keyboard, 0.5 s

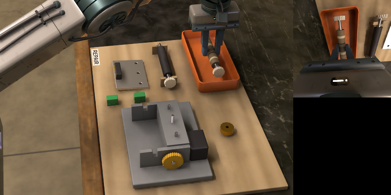R 156 720 968, 1 100 -1, -99 1 -14, 21. Base. Camera 784, 0 67 74, 100 0 0

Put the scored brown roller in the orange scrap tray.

> a1 f27 w3 x21
